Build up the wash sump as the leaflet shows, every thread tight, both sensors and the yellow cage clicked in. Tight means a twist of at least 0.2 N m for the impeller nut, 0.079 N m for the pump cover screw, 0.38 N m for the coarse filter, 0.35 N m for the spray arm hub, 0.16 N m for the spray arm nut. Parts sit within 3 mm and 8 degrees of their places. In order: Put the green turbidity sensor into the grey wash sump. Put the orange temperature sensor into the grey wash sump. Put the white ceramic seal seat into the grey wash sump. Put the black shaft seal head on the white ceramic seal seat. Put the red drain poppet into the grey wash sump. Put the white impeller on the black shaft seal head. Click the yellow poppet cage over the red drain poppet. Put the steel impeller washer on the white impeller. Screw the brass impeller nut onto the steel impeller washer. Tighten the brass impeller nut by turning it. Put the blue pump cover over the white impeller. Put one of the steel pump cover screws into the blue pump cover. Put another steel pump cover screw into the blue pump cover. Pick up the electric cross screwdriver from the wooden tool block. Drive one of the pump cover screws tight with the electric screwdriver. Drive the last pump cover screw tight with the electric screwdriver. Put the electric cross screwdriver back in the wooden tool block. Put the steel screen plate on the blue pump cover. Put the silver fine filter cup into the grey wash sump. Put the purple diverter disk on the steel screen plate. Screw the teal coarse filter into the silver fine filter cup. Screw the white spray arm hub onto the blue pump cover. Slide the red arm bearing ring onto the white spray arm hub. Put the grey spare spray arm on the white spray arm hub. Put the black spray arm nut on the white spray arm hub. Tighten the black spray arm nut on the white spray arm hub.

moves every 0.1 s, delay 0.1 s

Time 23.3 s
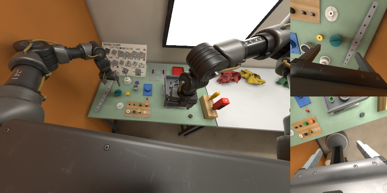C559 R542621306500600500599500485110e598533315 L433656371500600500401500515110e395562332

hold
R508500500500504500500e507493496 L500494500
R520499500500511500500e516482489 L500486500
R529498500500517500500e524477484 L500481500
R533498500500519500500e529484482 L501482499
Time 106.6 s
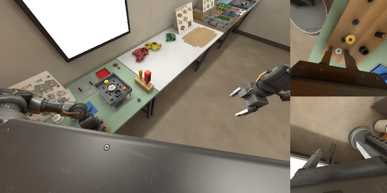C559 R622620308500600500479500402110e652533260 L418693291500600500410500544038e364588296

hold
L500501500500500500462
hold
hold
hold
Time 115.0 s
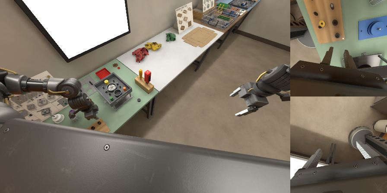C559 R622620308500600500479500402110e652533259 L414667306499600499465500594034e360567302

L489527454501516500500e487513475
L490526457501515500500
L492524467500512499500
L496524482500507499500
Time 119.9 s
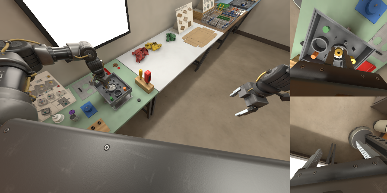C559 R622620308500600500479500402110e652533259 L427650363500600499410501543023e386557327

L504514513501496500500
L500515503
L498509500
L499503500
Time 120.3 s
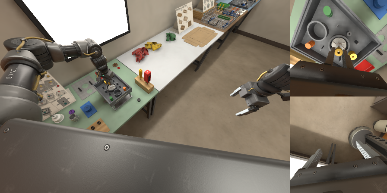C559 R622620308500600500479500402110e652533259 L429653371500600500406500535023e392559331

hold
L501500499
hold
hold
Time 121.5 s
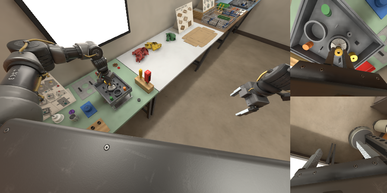C559 R622620308500600500479500402110e652533259 L429656372500600500406500535023e392561331

L500509500
L500506500
hold
hold
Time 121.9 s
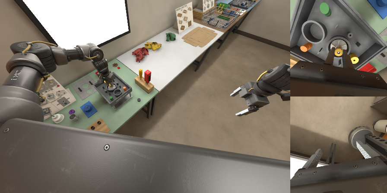C559 R622620308500600500479500402110e652533260 L429658372500600500406500535024e393562331

hold
L499502500500521500500
L499502500500542500500
L499502500500552500500e505489504
L499502500500553500500
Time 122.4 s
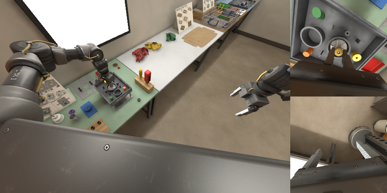C559 R622620308500600500479500402110e652533260 L429658372500600500419500559024e393561331

L499502500500554501500
L499502500500554501500
L499502500500554500500
L500502500500554500500e506489504
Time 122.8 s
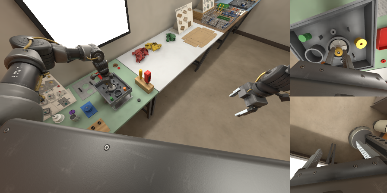C559 R621621308500600500479500402110e652534260 L429660372500600500481500598023e395558332

L500502500500554500500
L500502500500554500500
L500502500500554500500e503497502
L500502500500554500500
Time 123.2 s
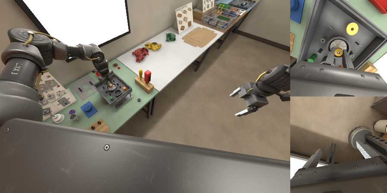C559 R622620308500600500479500402110e652534260 L429659372500600500546500589023e397554334

L500502500500554500500e501501500
L500502500500554500500
L500502500500554500500e500502500
L500502500500554500500e498505499
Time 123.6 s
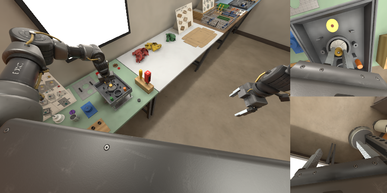C559 R622621308500600500479500402110e652534260 L429660372500600500597500524023e398554334

L500502500500554500500
L500502500500554500500e500502500
L500502500500554500500
L500502500500553499500e500500501
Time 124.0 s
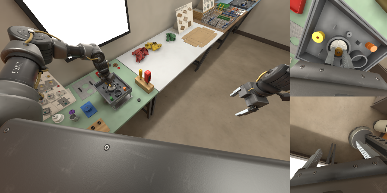C559 R622620308500600500479500402110e652533260 L429659372500600500586500450023e398553334

L500502500500554500500e501500501
L500502500500554500500e499504500
L500502500500554500500
L500502500500554500500e499502499
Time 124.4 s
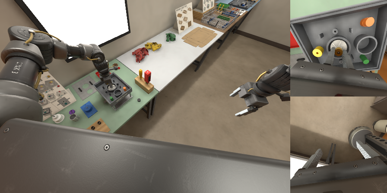C559 R622620308500600500479500402110e652534260 L429660372500600500528500404023e398553334

L500502500500554500500
L500502500500550500500
L500502500500533500500
hold
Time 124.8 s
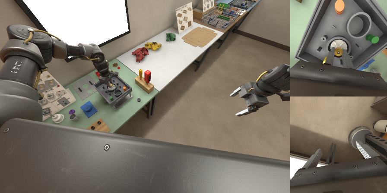C559 R622620308500600500479500402110e652533260 L429659372500600500464500407023e398551334

hold
hold
L500501500500500500510
L500501500500497500500
L500500500500478500500
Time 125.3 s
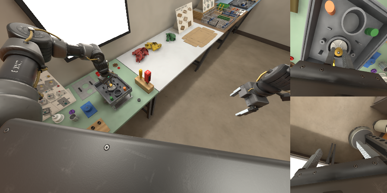C559 R622620308500600500479500402110e652533260 L429659372500600500446500416023e399551334

L500500500500457500500
L499500500500446500500
L499500500500443500500
L500500500500443500500
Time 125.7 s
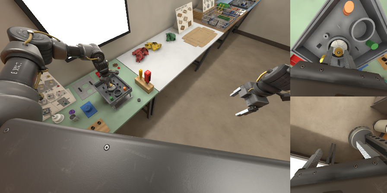C559 R622620308500600500479500402110e652533259 L429659371500600500492500400033e397554333

L500500500500444500500
L500500500500444500500
L500500500500444500500
L500500500500444500500
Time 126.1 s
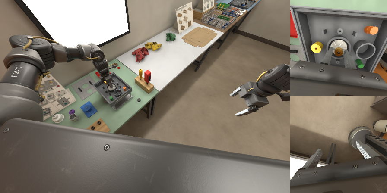C559 R622620308500600500479500402110e652533259 L429659372500600500558500419033e395559332

L500500499500444500500
L500500499500443500500e498507498
L500500500500443500500
L500500500500443500500
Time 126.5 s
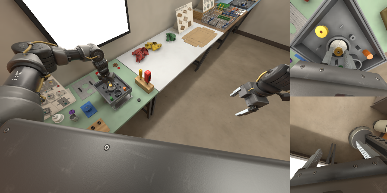C559 R622620308500600500479500402110e652533259 L429659371500600500600500495033e393563331

L500501500500444500500
L500500500500444500500
L500500500500444500500
L500500500500443500500e500500500
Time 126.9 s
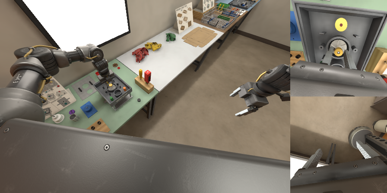C559 R622620308500600500479500402110e652533259 L429659371500600500573500568033e392567330

L500500500500444500500
L500499500500444500500e501499501
L500500499499444500500e501500500
L500500500500444500500
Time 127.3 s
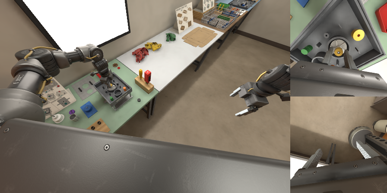C559 R622620308500600500479500402110e652533259 L429660371500600500502500600033e392568329

L500500500500444500500e501500501
L500500500500443500500
L500500500500443500500e501496502
L500501499499444500500
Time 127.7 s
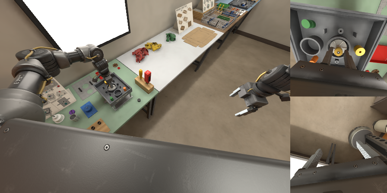C559 R622621308500600500479500402110e652534260 L429660372500600500430500571033e393568329

L500499500500444500500e500498500
L500499500500443500500
L500500500500446500500e499503498
L500501499500465500500
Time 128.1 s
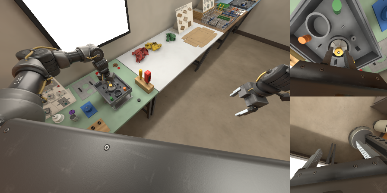C559 R622620308500600500479500402110e652533259 L429660371500600500400500510033e393568329

L500500500500486500500
hold
hold
hold
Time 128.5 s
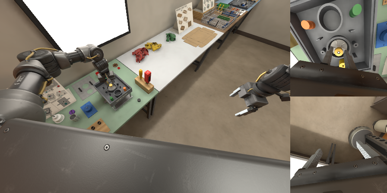C559 R622621308500600500479500402110e652534260 L429660372500600500405500469033e393569329

L500500499500500500466
hold
hold
L500500500
L500500500500512500500
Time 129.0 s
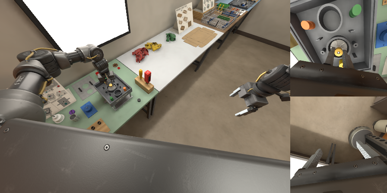C559 R622621308500600500479500402110e652534260 L429660371500600500405500469024e393569329

L500500500500533500500
L500500500500549500500
L500500500500555500500e501489503
L500500500500556500500
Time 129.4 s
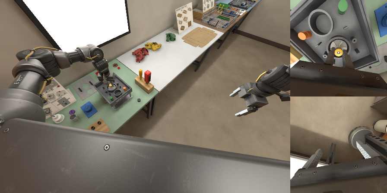C559 R622621308500600500479500402110e652534260 L429660371500600500400500508024e393568330

L500500500500556500500
L500500500500556500500
L500500500500556500500e503489503
L500500500500556500500
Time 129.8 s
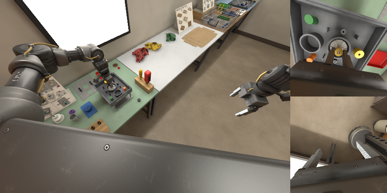C559 R622620308500600500479500402110e652533260 L429660371500600500428500569024e393564331

L500500500500555500500
L500500500500556500500
L500500500500556500500e504489504
L500500500500556500500
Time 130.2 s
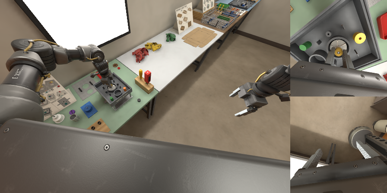C559 R622621308500600500479500402110e652534260 L429660371500600500508500600024e394560332

L500500500500556500500
L500500500500556500500
L500500500500556500500e507487504
L500500500500555500500e505492503
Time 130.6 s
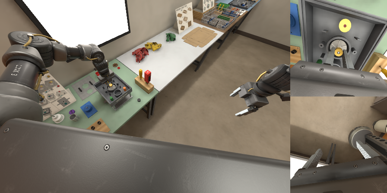C559 R622620308500600500479500402110e652533259 L429660371500600500577500564024e396555333

L500500500500555500500
L500500500500556500500e500501500
L500500500500556500500
L500500500500556500500e500501500
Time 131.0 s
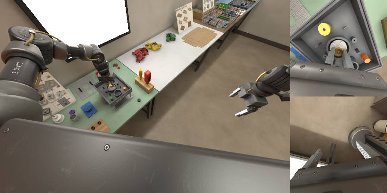C559 R622621308500600500479500402110e652534260 L429660371500600500600500500024e398553334

L500500500500556500500e500501500
L500500500500556500500e499502499
L500500500500556500500
L500500500500556500500e501499500
